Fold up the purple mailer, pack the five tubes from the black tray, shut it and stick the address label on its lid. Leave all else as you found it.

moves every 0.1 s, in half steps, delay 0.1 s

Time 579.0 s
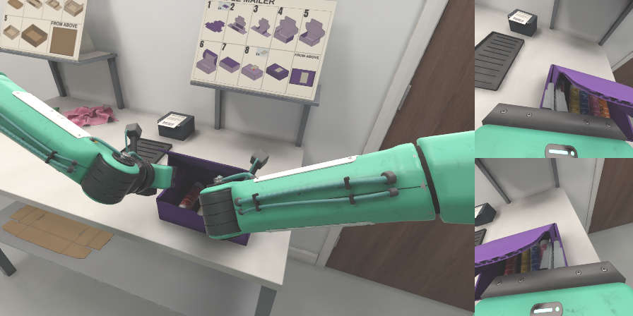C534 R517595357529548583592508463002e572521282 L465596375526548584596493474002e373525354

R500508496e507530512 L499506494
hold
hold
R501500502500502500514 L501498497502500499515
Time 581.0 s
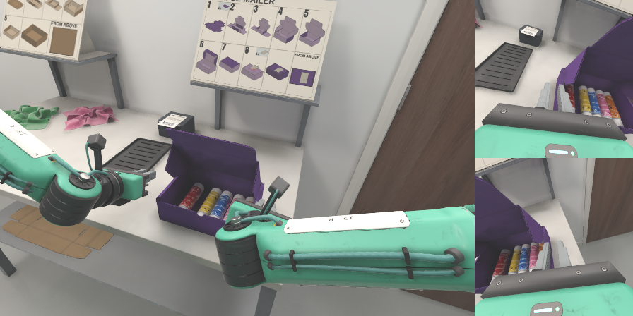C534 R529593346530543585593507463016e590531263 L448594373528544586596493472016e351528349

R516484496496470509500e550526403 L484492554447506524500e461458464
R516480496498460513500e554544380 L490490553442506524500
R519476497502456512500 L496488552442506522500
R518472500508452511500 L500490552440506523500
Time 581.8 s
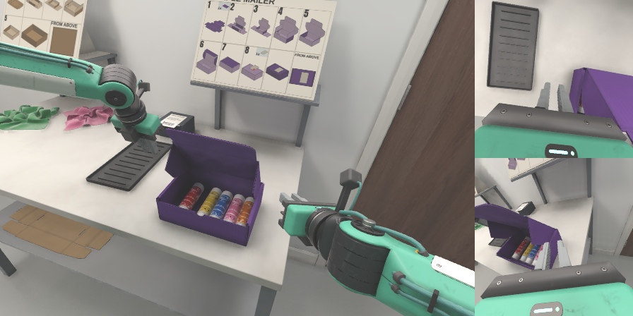C534 R536583346471534590596516525016e603542223 L449591398507597521595500468016e364520350

R492464511530452488500 L551492545450500517500
R491466509532454488500 L561494533457500514500
R489468508531454486500 L569496520464500513500
R487468509534452484500 L581500495475500509500
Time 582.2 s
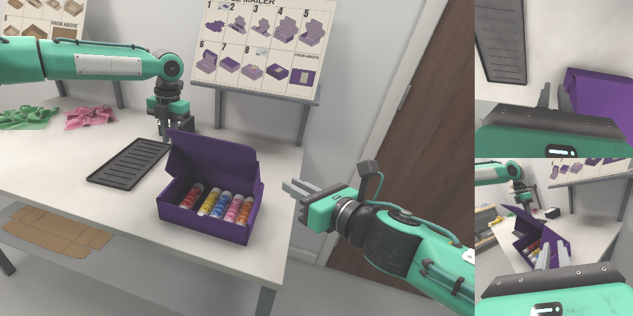C534 R535576349443518580581498558016e604546224 L462590407495599485595500467016e396530356

R483464511543446484500 L594504468488500504500e614526489
R482464509548442484500 L598506454e593514482
R484462508551442484500 L601506451e587514481
R486466508548450488500 L589508455e578518481
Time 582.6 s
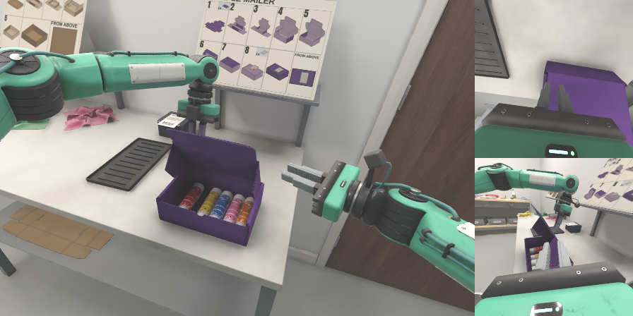C534 R532569352417506555550466580016e603550236 L483591400492597477594500467016e417534353

R488476504539460493500 L571508462e567518480
R491484500525474496500 L541504476
hold
hold
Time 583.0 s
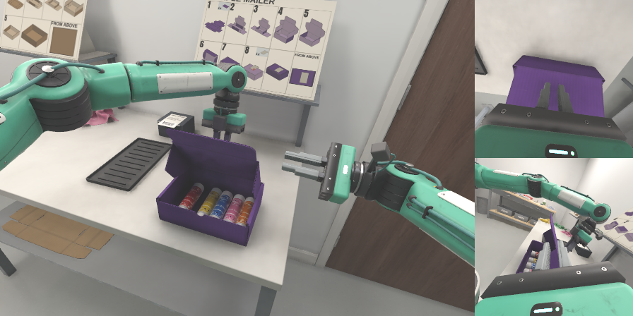C534 R531565353405500533527444578016e601551245 L496592394492597477595500467016e425536350

hold
hold
hold
R498498501
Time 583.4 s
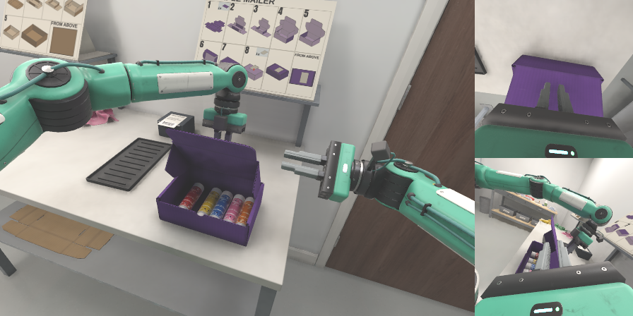C534 R531565353406500533527444578016e601551245 L496592394492597477595500467016e425536350

R496498502
hold
hold
R479498502502498499520 L489504483500498500484
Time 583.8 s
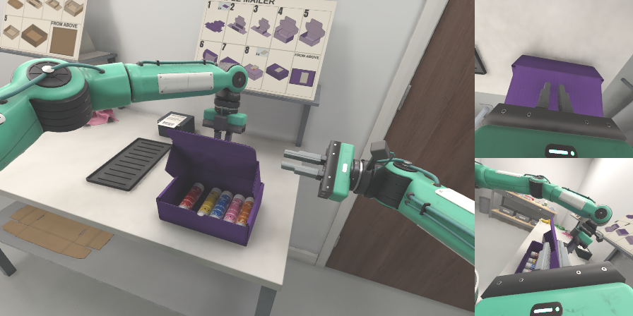C534 R531565353406500533527444578016e601551245 L496592394492597477595500467016e425536350

R458498506 L485512472
R438498511 L485508481
R431498514 L493502490
R439500517e487496539
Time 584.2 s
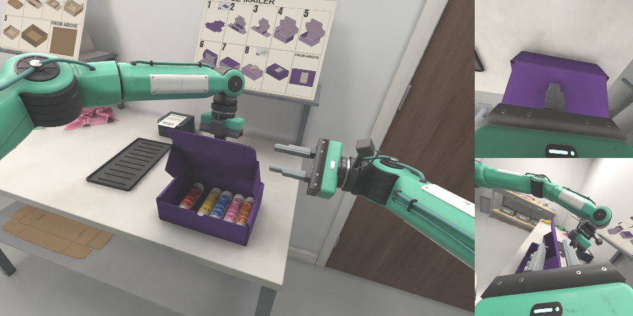C534 R521565355405500532526443578036e600552251 L494594390492597477595500468000e419534352

R453498514e486492537
R473498505e493496517
R488498499
hold
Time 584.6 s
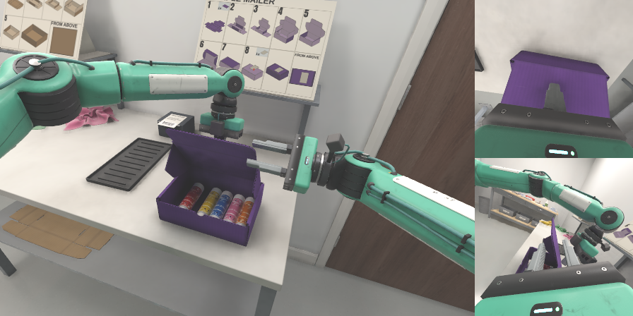C534 R513565358405500532526443578036e598550255 L494594390492597477595500468000e419534352

hold
R499498498500500500464 L497498499
hold
hold
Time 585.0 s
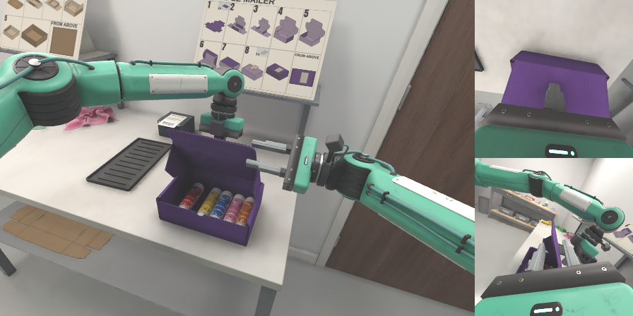C534 R514565358405500532526443578015e598551255 L494594390492597477595500468000e419534352

R497498499
hold
hold
R495502496505500497500 L496500497
R490518476530500488500 L494504489
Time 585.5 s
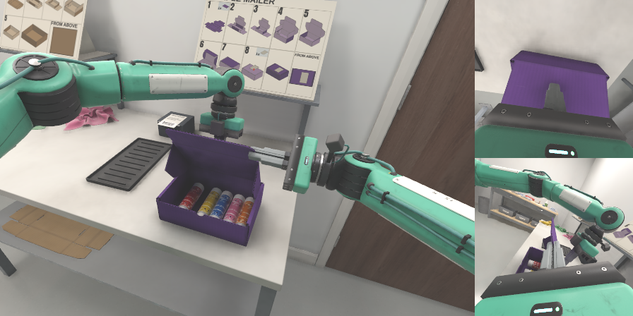C534 R514565358405500532526443578002e598551255 L494594390492597477595500468000e419534352

R484538457556500482500 L492508481
R483550450569500477500 L490510478
R485552456571500476500 L491510480
R487552464573500475500 L493512483
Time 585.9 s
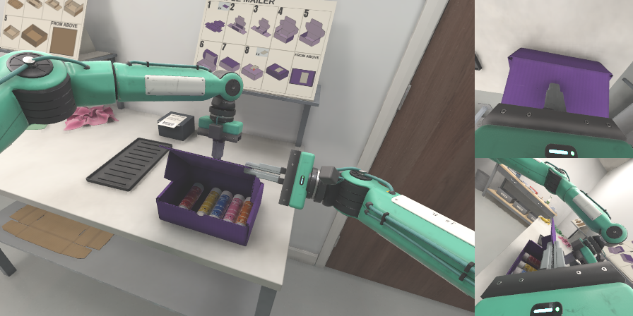C534 R511573349405500531516414548002e601561248 L493596387492597477595500468000e416533353

R489552472574502477500e504546482 L493514483
R492548481574502477500 L494514485
R494544489575502476500 L493512488
R497536499575502476500 L495510491
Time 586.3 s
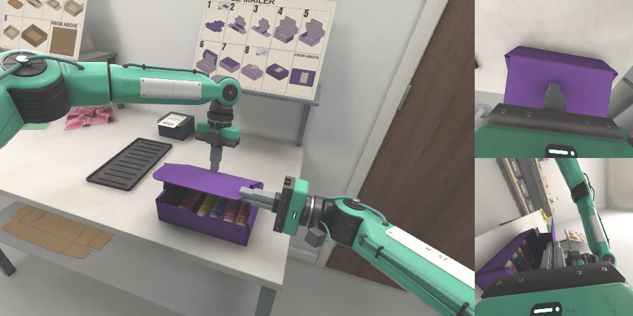C534 R509584344405500531500400497002e602571245 L492598385493597478595500468000e414534354

R500528509574504477500
R501522515574504477500e491536509
R503518519574504477500e491532509
R502516521574504477500e490532512
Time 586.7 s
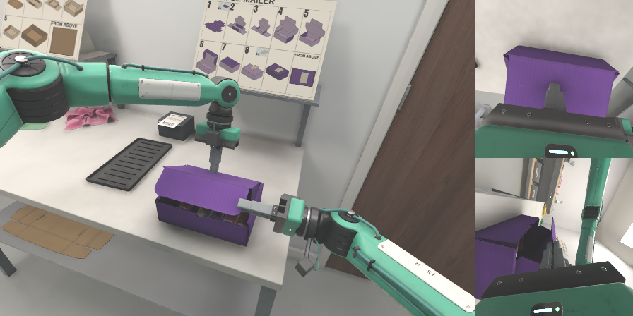C534 R509591345405500531483417447002e600579245 L492599384493597477595500468000e413534354

R502514521572502477500
R502516517562502480500 L498508492
R500518509549502485500 L497512490
R497518504533502489500 L497512490
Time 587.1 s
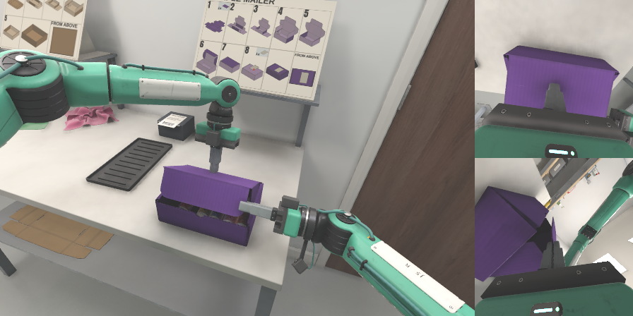C534 R510595348405500531473455415002e598586247 L492599384493597477595500468000e413534354

R496516502523502492500 L496512493
R496514500518502495500 L496512493
R496516497513502495500 L496512493e507504501
R496512497512502496500 L496512493
